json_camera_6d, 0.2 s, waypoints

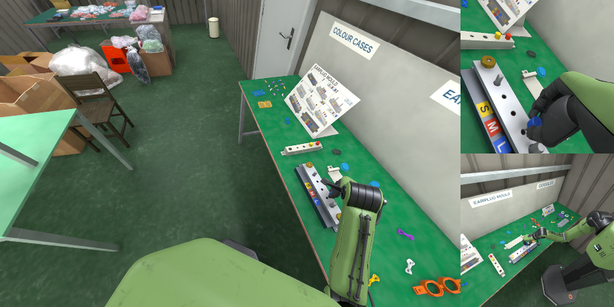R 406 160 607, 0 58 81, 73 -56 40, 10, tips 16 35 124, 24 60 125, 6 59 125, -10 43 56. Base. Camera 691, 0 -58 -81
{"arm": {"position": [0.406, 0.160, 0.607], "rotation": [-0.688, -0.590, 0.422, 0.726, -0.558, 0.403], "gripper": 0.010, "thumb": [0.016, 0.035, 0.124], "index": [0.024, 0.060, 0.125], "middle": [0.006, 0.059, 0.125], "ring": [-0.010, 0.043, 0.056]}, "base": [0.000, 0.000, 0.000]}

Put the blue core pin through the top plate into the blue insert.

{"arm": {"position": [0.406, 0.161, 0.610], "rotation": [-0.688, -0.590, 0.423, 0.726, -0.558, 0.403], "gripper": 0.000, "thumb": [0.016, 0.047, 0.120], "index": [0.023, 0.055, 0.123], "middle": [0.006, 0.052, 0.122], "ring": [-0.010, 0.043, 0.056]}, "base": [0.000, 0.000, -0.001]}
